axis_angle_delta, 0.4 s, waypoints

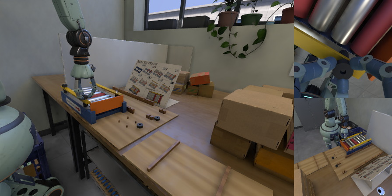R 277 43 878, -1 0 -100, 5 -100 0, 23, tips 0 -19 146, 16 10 145, -18 10 145. Base. Camera 15 -581 1108, 71 62 -34, 67 -74 6

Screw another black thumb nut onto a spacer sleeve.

position: -0.1 -0.1 -0.1; rotation: -0.01 -0.01 -1.00 52.3; gripper: 0.8; thumb: 0.0 0.8 -0.3; index: -1.3 -0.1 -0.5; middle: 1.2 -0.8 -0.5
